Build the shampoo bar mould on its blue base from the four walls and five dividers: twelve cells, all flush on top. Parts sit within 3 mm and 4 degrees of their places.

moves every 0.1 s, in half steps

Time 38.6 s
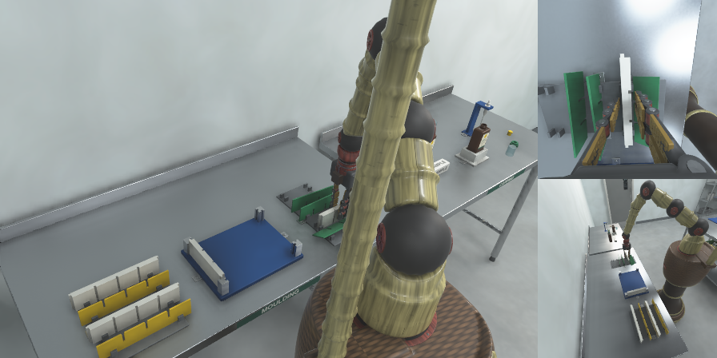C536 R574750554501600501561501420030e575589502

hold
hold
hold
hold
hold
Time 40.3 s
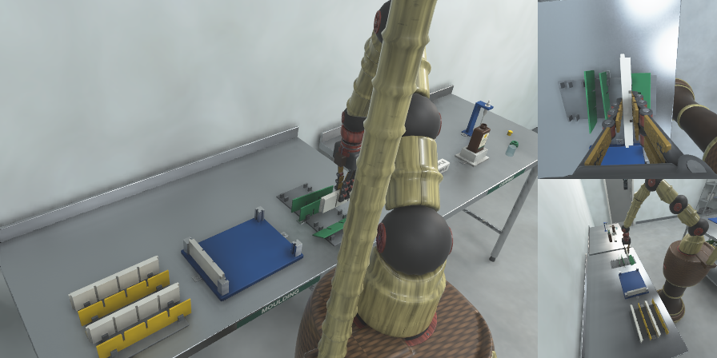C536 R574730554500600502558501419015e575576494

R475438487498520501500
R463470482498530501500
R457492478498536501500
R454496477500538500500
R454496475499538503500
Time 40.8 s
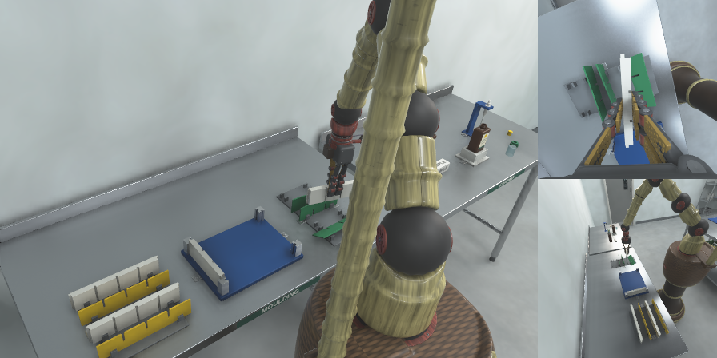C536 R564725549500600501533500405015e569570489

R455494472499538503500
R455494472501538502500
R455496474501540502500
R454496475501540502500
R454496475499538503500
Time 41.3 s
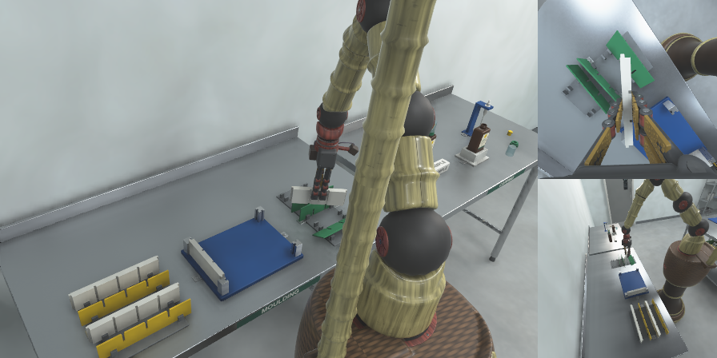C536 R552725543499600501497501400015e563568486

R454496475499538503500
R454496477501540502500
R454496477501538502500
R455496474501538502500
R455496474501540502500
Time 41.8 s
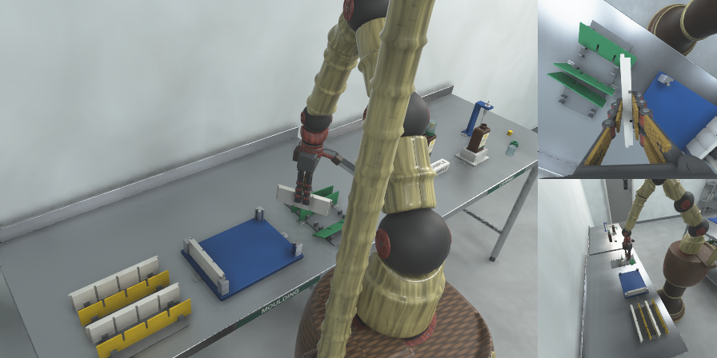C536 R540725537498600502463501407015e556566483

R455496474501540502500
R456496476499538503500
R456496476499538503500
R456500476501538502500
R456506476501538502500
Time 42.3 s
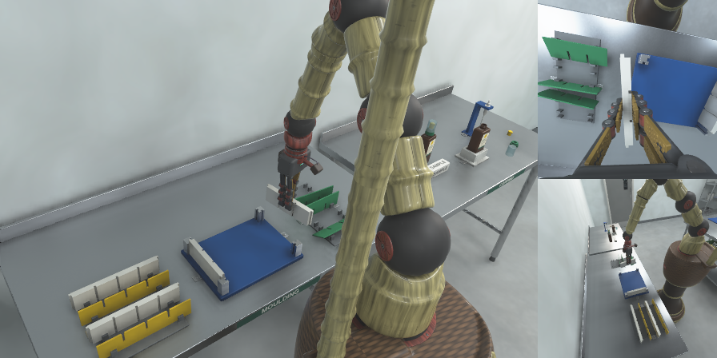C536 R528725531498600504433501426015e549565480

R461516478501534502500
R469526481500528500500
R481530487500518500500
R492528493501510502500
R501518497501504502500
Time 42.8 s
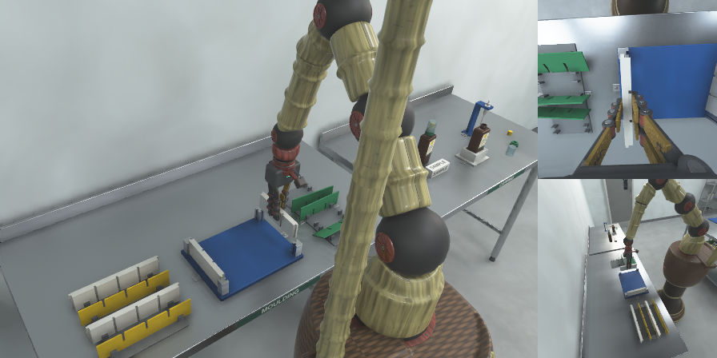C536 R522733527498600504420501440015e542569481

R504508498
hold
hold
hold
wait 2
R504498500
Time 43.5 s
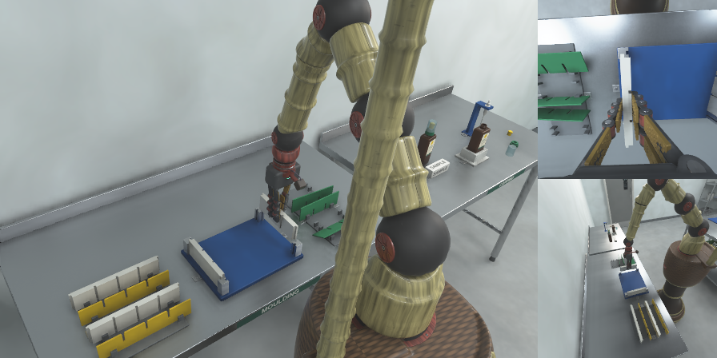C536 R522734528498600504420501440015e542571482

hold
R504496500
hold
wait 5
R503498497
R503502497
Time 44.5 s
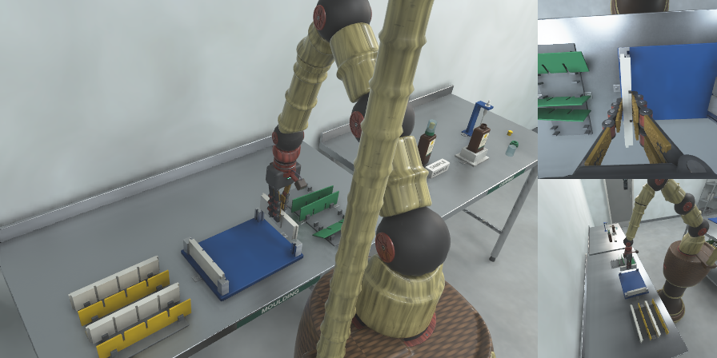C536 R522734528498600504420501440015e542571482

R501504497
R501504497
R502504499
R503506497
R505506496
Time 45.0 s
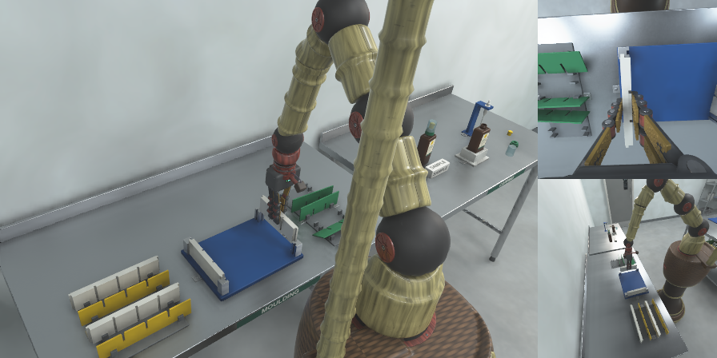C536 R522736528498600504420501440015e541572484

R505510496
R504512498
R502518499497500497500
R500524500494500496500
R500528500494500496500
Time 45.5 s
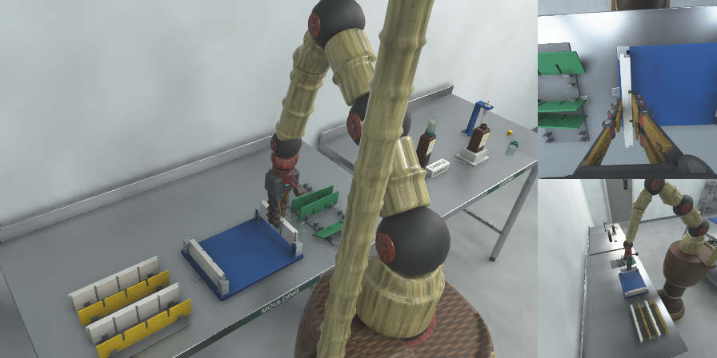C536 R522741528499600502420501440015e540576487

R502528499497500497500
R502522499
R502516499
R504510498
R504506498
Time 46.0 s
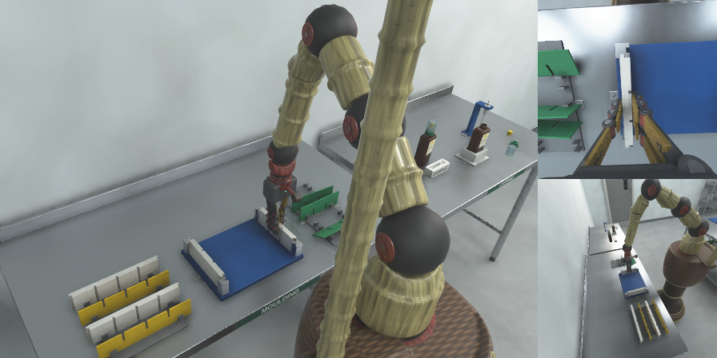C536 R522747528501600501420501440015e538582490

hold
hold
R501500497500500500511
hold
R501498497
hold
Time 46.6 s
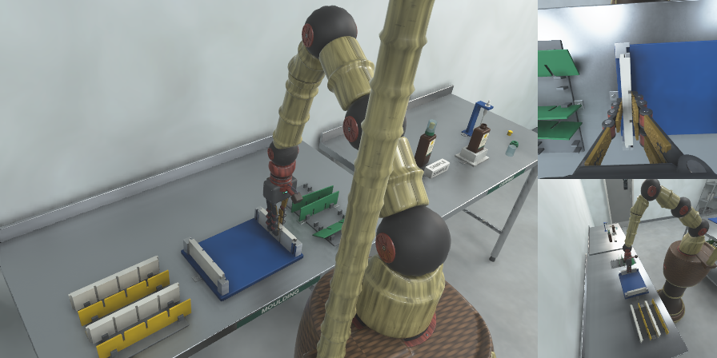C536 R522748528501600501420501440015e538582490

hold
hold
hold
hold
hold
hold
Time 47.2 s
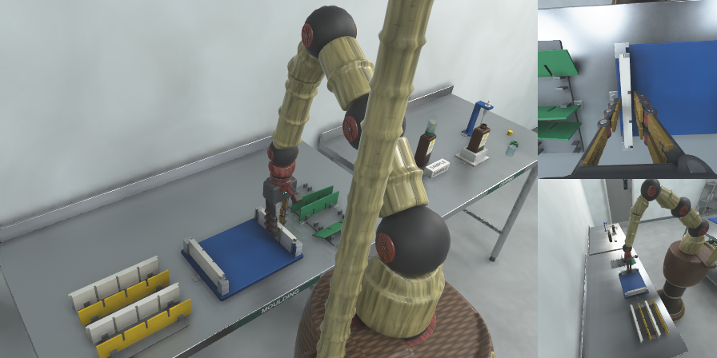C536 R522748528501600501420501440027e538582490

R502480499
R502458499500500500513
R499426498
R495410494499504498500
R479428479497512497500
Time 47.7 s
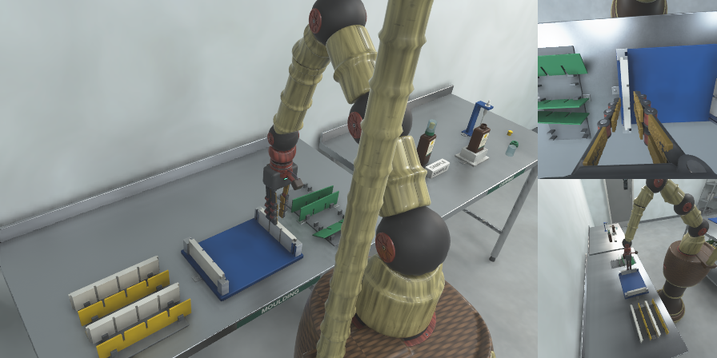C536 R521733527501600501419501441027e540573483

R463464462493520494500
R444492449489528494500
R432500441488534492500
R427504432486536493500
R428502427487538495500
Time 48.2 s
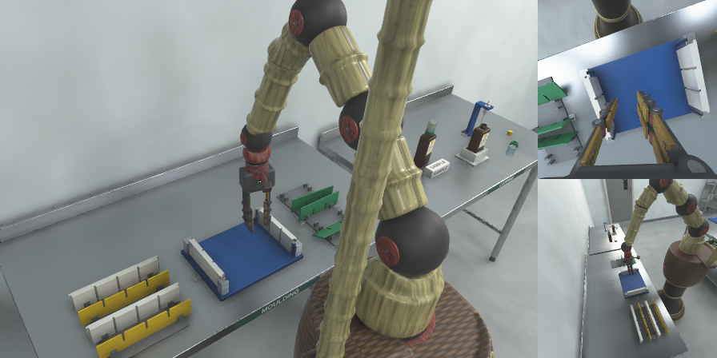C536 R505732512506599490406502466040e530571477

R428502429486538498500
R429502431486538498500
R427504432485538500500
R427504432485538500500
R427502432484538503500
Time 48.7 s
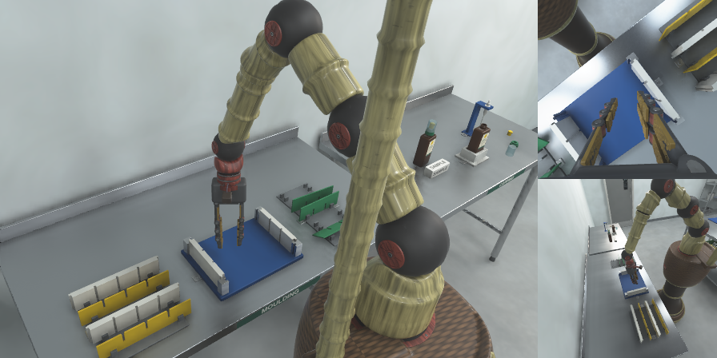C536 R485733494503597476400503499040e518575472

R427502432485538505500
R426502433485538505500
R426502433485538505500
R426502433485538507500
R427502432486538508500
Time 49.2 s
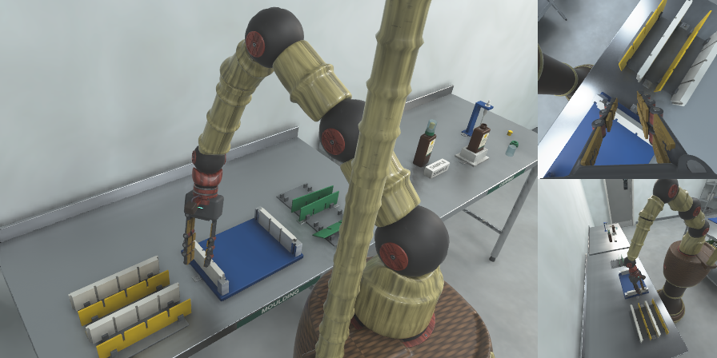C536 R465735476490593465405502532040e510578467

R428502434484538509500
R426500435485540511500
R426502435487540510500
R426502435488538512500
R426502435489538514500
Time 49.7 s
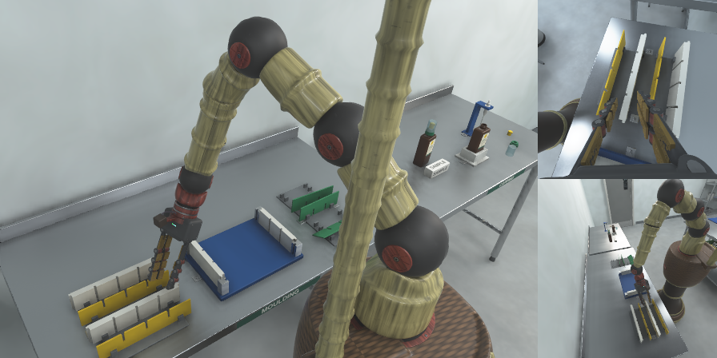C536 R445736458470587461421501562040e502580460

R430500437489538514500
R437500443491534513500
R448500453492528512500
R466500469495520509500
R484498485498512505500
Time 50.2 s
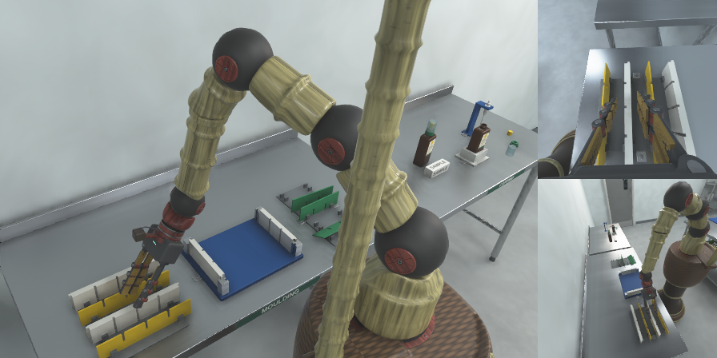C536 R431737446454581464439500579040e496583452

R496496495
hold
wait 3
R504498498
hold
hold
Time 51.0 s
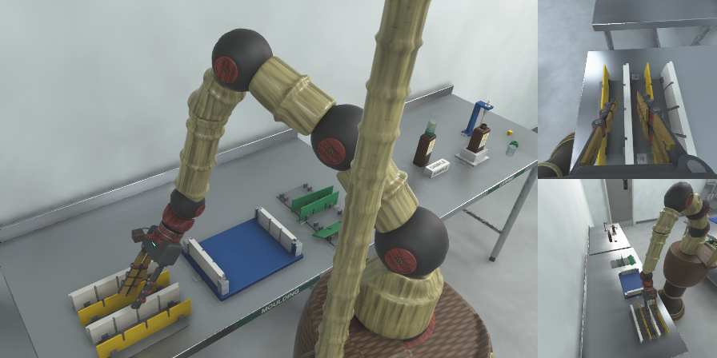C536 R431737446453581465440500580040e496583451

R504496498
hold
Re483504512
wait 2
R504502500
R506508499
R506524499
R504536498
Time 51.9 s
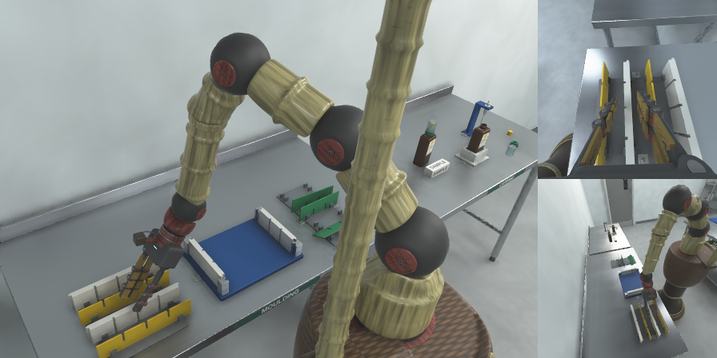C536 R431741446453581464440500580040e495585452

R504546498
R504544498500500500468
R504530498
R504512500
R503500501
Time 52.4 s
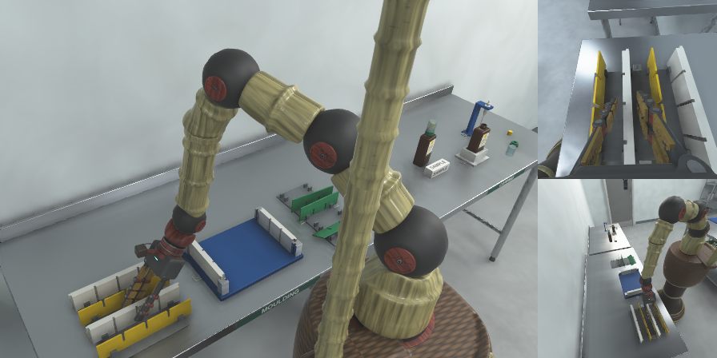C536 R431749446453581464440500580036e491594454

R504498498
hold
hold
hold
hold
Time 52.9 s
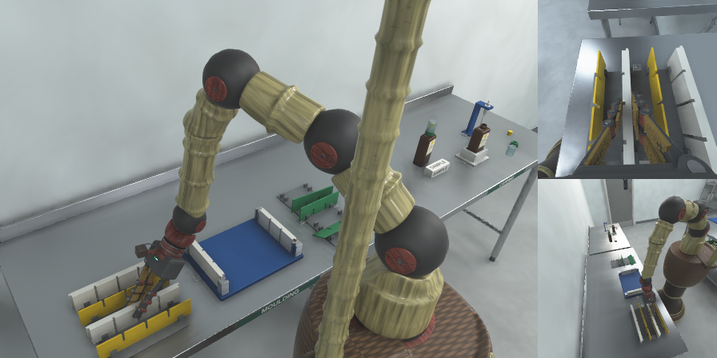C536 R431750446453581464440500580016e491594454

R504484498
R504466498
R502430499
R504402500
R509392511
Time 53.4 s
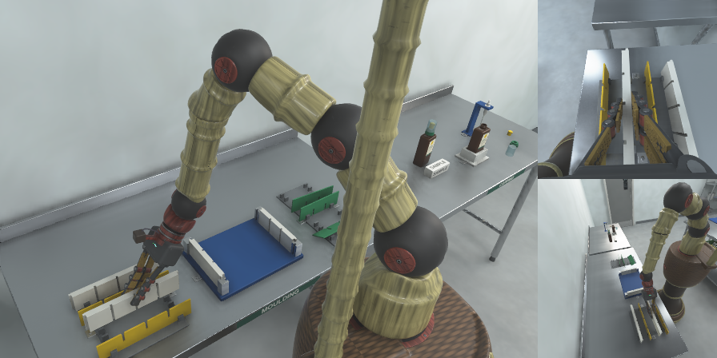C536 R431735446453581465440500580015e496583451

R520406526
R535438552
R550472572
R559492587
R563496595
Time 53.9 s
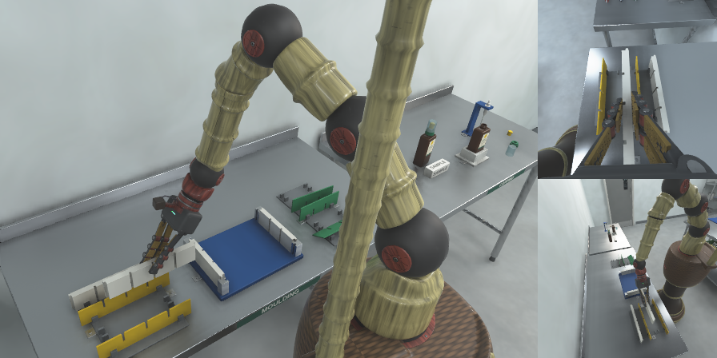C536 R442725463453581464439500580015e508574458

R564496594502500499500
R566496593
R567496590
R566494593502500499500
R564496594
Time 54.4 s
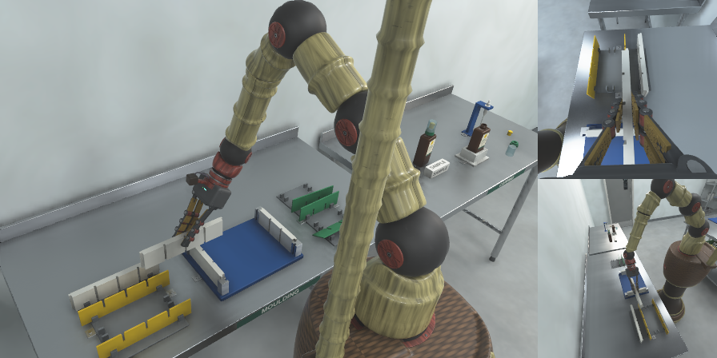C536 R459724488454581465439500580015e520576472

R565496596
R564498594502500499500
R564498594
R564498594
R564502592501500497500
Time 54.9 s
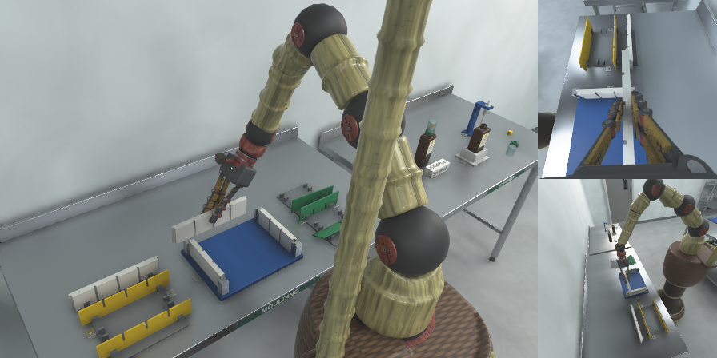C536 R475725514454582465439500579015e532580485

R557512582
R548520566
R531522543
R516518521
R506512504
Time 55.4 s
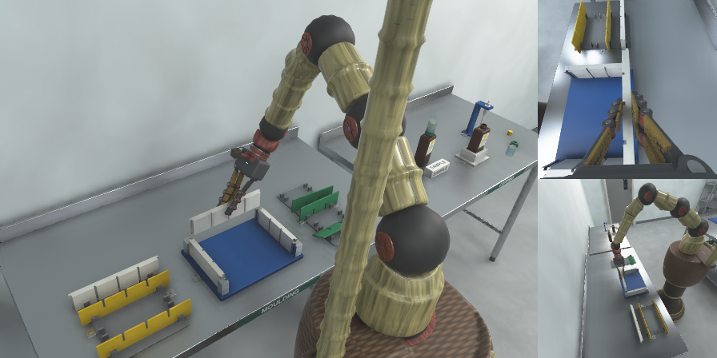C536 R484731527455582465439501580015e538588493

R501504497
R501500497502500499500
hold
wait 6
R502496499
hold
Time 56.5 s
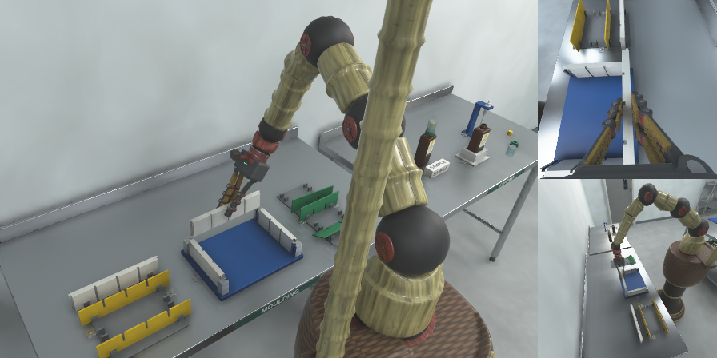C536 R483731527455583466439500580015e538589494

R502500499
R502504499
R502508499
R502512499
R503512497
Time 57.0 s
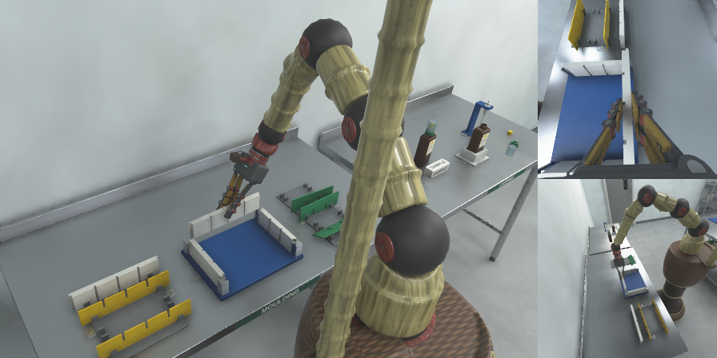C536 R483734527456583466439500580015e538591495

R503508497
R503504497
R500502496
R500506496
R501510497501500502500
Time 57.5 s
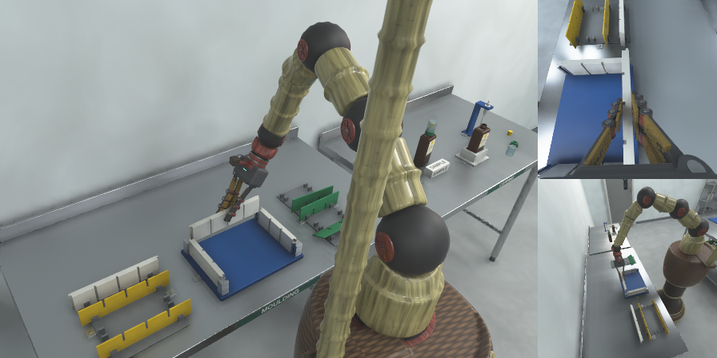C536 R483737526456583466439500580015e537592495

R504520498499500503500
R504526498
R504528498499500503500
R504526498499500503500
R504524498
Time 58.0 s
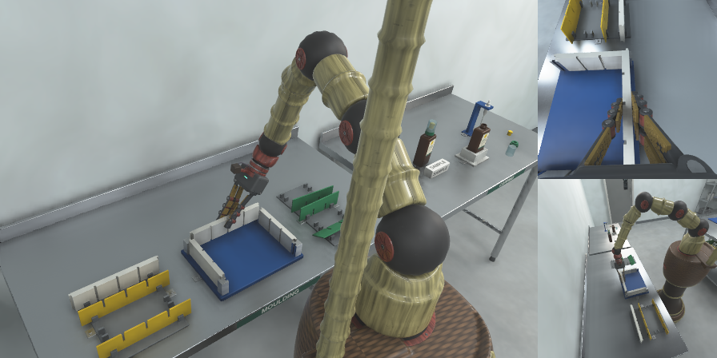C536 R483744526454582465439500579016e537599499

R504518498
R504510498
R502506499
hold
hold
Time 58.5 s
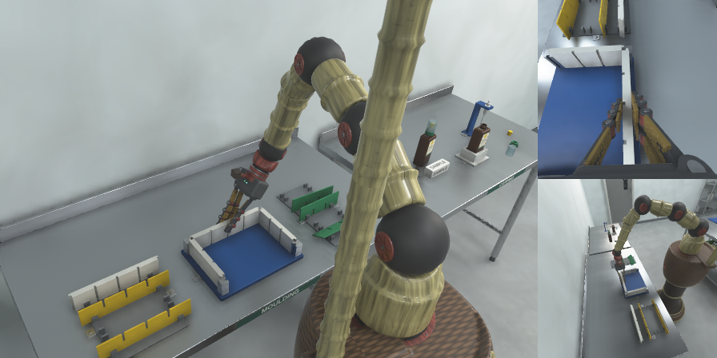C536 R483748527454581465439500579016e536602500

R504498498500500500511
hold
hold
hold
hold
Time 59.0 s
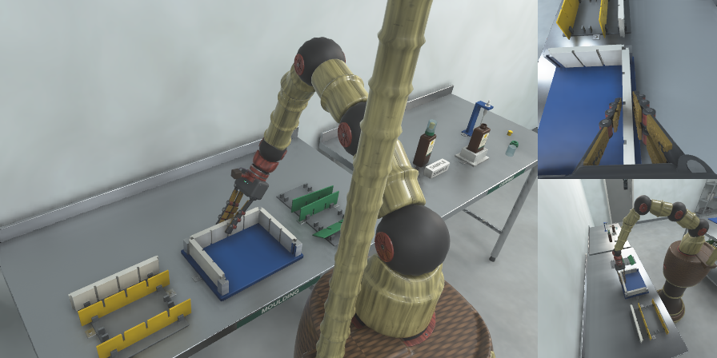C536 R484748527454581465439500579026e537602500

hold
hold
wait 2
R502478499
R502458499501500502513
R498426496
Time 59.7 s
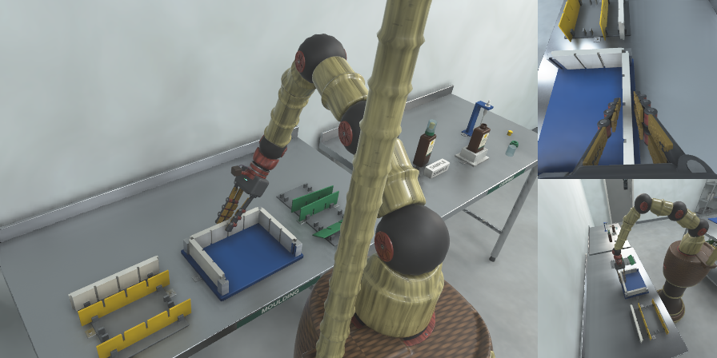C536 R483744527454581465439499580027e537599499

R493412490
R475428478
R454464462
R431494445497500499500
R418502436
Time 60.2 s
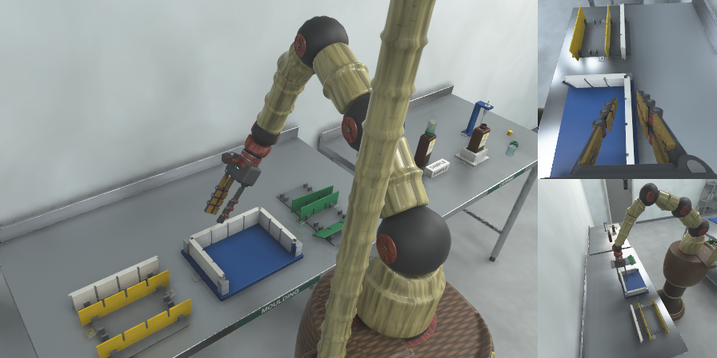C536 R474731519453581465440499580040e533588490

R414506427
R413504425
R414504427
R415504429
R413504430
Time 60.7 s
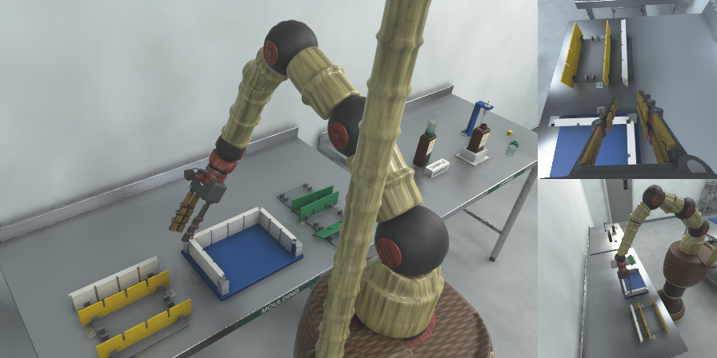C536 R451733500454581465439500580040e517588480

R413504430
R413506430503500501500
R414506427
R414504427
R416502431
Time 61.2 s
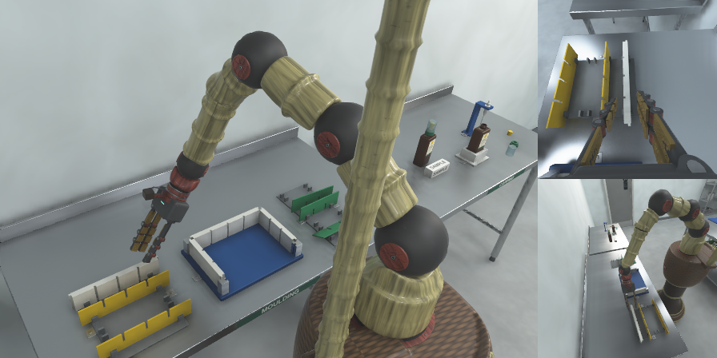C536 R427736481454582465439500580040e502591468

R424502440
R437502447
R460500465
R483498481
R498496495
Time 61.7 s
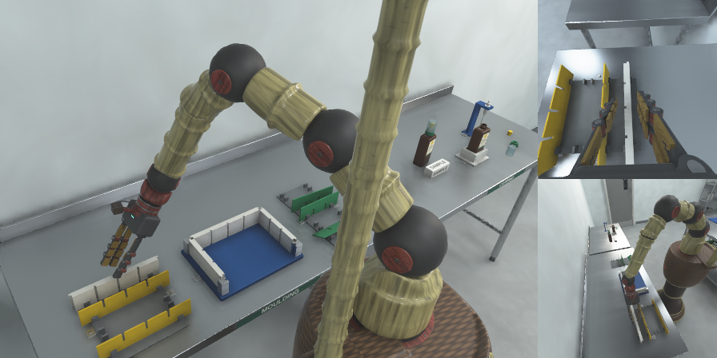C536 R413737470454582466439499580040e494593460

hold
hold
hold
R502502499
R502508499499502498500
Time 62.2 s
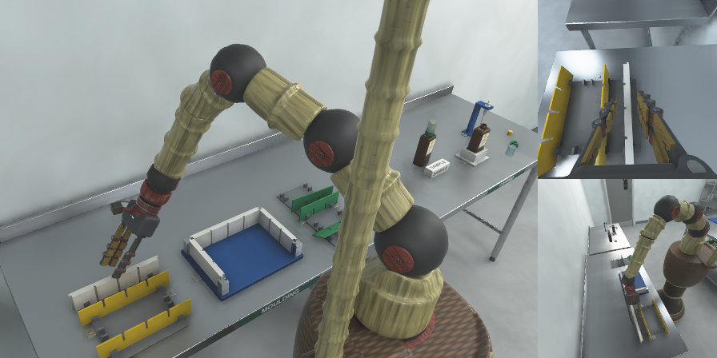C536 R413737470454582465439499580040e494594460

R504522498
R504534500
R504544500
R503542501501500502468
R504528498
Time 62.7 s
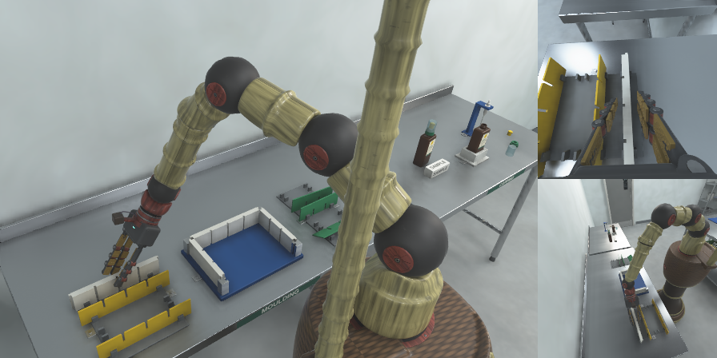C536 R413747470454582465440500580040e491602462

R505514498500500500500
R504502498
hold
hold
hold
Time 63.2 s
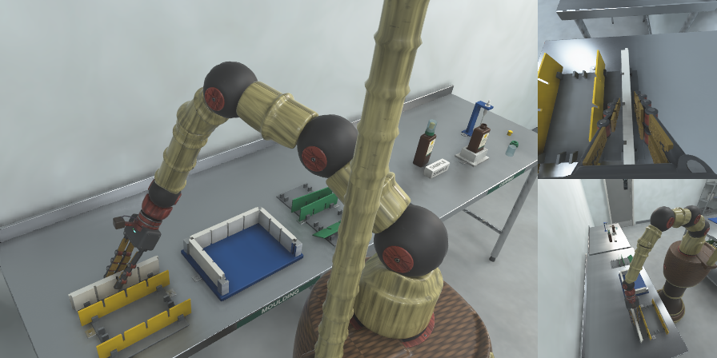C536 R413749470454582465440500580024e491603463

hold
hold
R504478498
R504456498
R502420499
